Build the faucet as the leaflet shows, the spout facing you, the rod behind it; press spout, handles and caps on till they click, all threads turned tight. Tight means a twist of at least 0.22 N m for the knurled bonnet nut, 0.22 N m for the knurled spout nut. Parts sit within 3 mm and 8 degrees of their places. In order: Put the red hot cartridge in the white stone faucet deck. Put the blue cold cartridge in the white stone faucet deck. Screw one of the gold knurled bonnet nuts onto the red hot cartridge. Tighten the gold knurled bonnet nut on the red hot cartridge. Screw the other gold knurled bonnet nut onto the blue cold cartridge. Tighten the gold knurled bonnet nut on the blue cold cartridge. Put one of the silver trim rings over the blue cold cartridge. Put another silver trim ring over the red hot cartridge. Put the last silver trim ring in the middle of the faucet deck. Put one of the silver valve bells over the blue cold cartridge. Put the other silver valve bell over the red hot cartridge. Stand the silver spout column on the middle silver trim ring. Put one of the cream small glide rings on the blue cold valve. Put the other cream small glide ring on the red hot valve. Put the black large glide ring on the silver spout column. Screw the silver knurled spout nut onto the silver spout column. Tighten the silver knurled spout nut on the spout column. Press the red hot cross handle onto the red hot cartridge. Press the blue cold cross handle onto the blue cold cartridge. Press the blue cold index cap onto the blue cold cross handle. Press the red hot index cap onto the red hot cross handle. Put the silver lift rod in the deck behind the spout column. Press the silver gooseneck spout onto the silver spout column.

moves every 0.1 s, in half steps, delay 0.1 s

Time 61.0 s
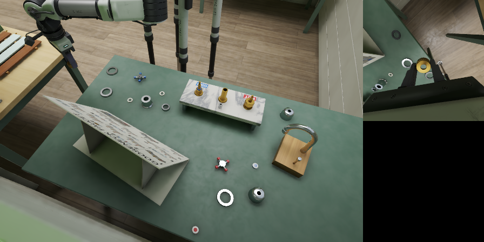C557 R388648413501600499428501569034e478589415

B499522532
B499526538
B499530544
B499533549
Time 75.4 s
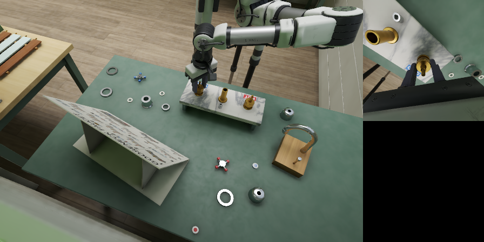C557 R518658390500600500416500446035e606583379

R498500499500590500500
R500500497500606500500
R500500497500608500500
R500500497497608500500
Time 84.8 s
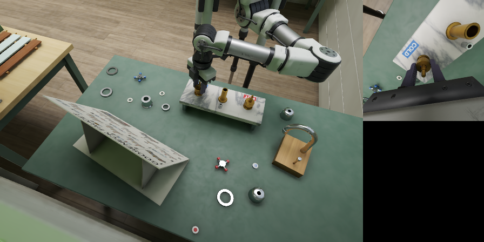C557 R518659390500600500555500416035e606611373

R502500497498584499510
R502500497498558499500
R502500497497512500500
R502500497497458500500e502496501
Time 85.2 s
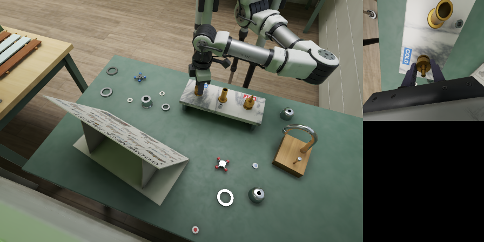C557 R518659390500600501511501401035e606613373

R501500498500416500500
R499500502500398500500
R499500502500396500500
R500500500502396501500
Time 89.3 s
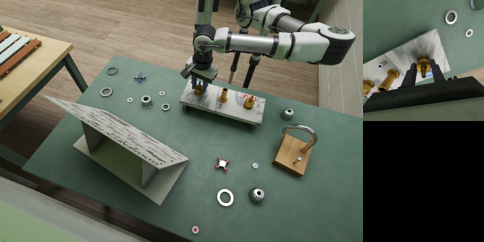C557 R518659390500600500421500561035e607596376

R503500500498608499500
R503500500498608499500
R503500500498608499500
R504500498497608498500e498522496
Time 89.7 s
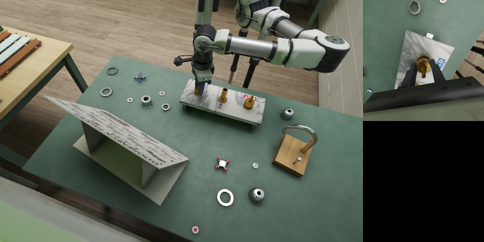C557 R518659390499600501490499599035e607602375

R504500498497608498500
R504500498497604498500
R502500497497580500500
R502500497497552500500
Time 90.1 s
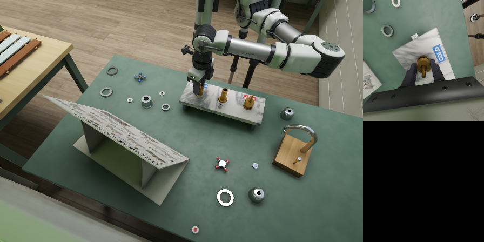C557 R518659390500600501563499578035e607607374

R503500495497538500500
R503500495497536500500
R503500495497536500500
R503500495497536500500
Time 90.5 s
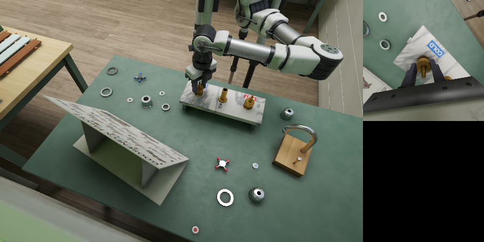C557 R518659390500600501583499556035e606609374

R503500495497536500500e500512500
R503500495497536500500
R503500495497528500500
R500500500500490500500
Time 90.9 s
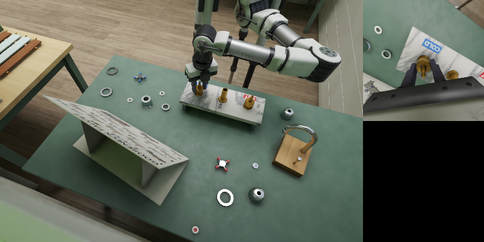C557 R518659390500600501594500533036e606611373

hold
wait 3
R500500500500498500513
hold
hold
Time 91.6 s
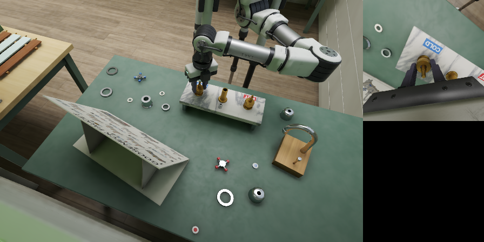C557 R518659390500600501592500539035e606610373

hold
hold
hold
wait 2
R502480501
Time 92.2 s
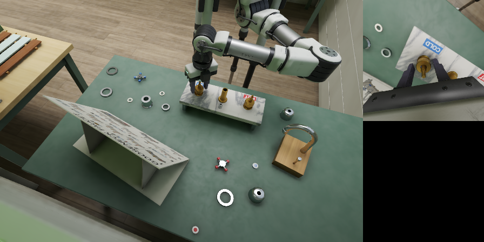C557 R518659390500600501592500539048e606610373

R500456500
R496440502
R490438507500500500528e487448501
R464448519
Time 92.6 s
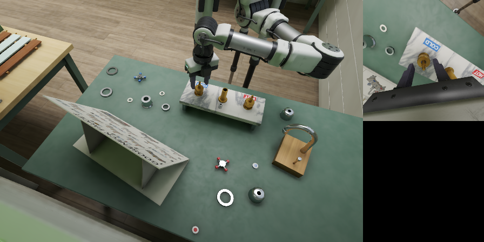C557 R518651390500600501592500539048e605606373

R439462530
R419478541501502498500
R410492547
R406500549
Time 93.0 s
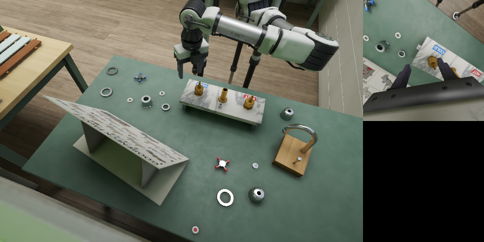C557 R506642396500600501592499539075e591596370

R406506549
R408510547500502503500
R408514547
R406516546
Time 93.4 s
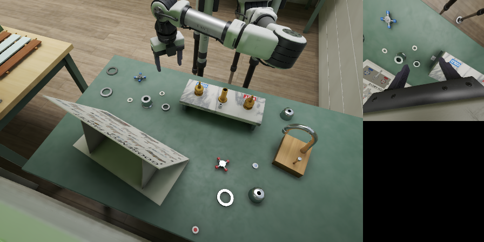C557 R486643406501600501592499538076e567593368

R409518545
R409520545
R409522545500502500500
R409526545
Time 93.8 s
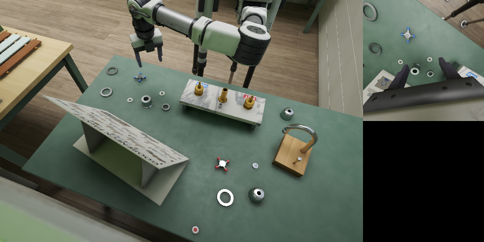C557 R465647416500600501592499538076e545592372

R409528545
R411530545
R411532545
R411536545
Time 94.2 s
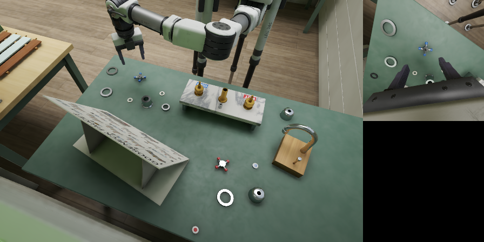C557 R446653426501600501593499537076e524595381

R413538543
R414542542
R418548540499502502500
R426556535
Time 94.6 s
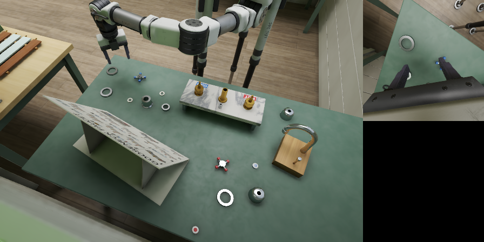C557 R426661435501600501593499537076e506600394

R438562529
R463558518
R484546506
R497526498
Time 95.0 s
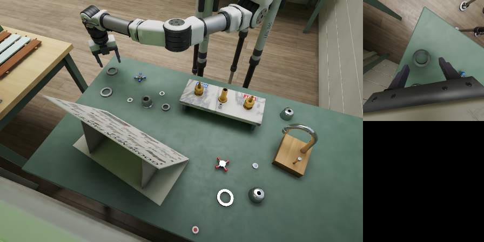C557 R413673442501600500593499536076e496608406

hold
hold
hold
hold
